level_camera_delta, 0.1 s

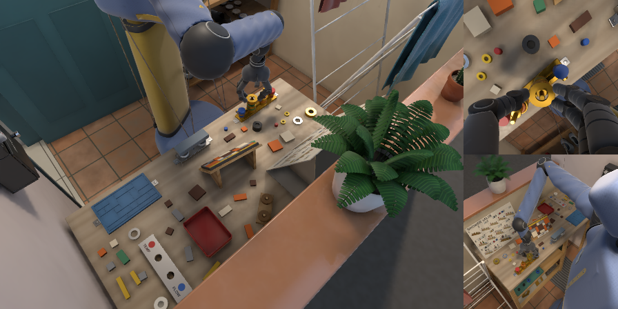R 97 915 904, -3 100 0, -100 -3 6, 40, tips 0 -32 176, 15 31 178, -15 31 178. Base. Camera 1009, 0 84 55, 100 -1 0

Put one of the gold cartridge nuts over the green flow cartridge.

R500504500500500500485t500512497i500491498m500491498 B500500500
